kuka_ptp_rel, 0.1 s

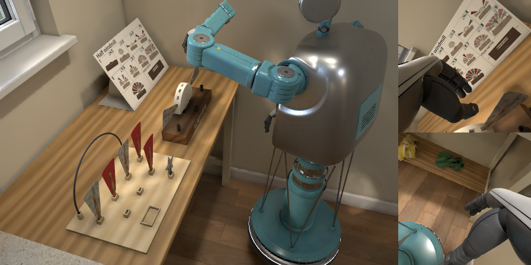R joints -20 13 -26 129 6 -74 19, 224 -82 693, -36 19 -91, 92 26 -30, 96, tips 15 -12 123, 21 106 124, 4 106 125. L joints 108 16 -88 89 55 -109 88, 581 116 1057, 2 21 -98, -88 -45 -11, 22, tips 15 -28 124, 21 -65 126, 5 -65 125. Torso joints 267. Base. Camera -353 1062 1736, 53 -55 -65, -73 -68 -2

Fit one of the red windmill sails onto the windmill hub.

R: PTP_REL {A1 0.10, A2 -0.04, A3 -0.01, A4 0.18, A5 -0.01, A6 -0.28, A7 0.02}
L: PTP_REL {A1 2.60, A2 4.98, A3 -1.68, A4 5.07, A5 2.50, A6 1.77, A7 1.64}
L: GRIP(22.1)
SET_torso({t1 -1.1})
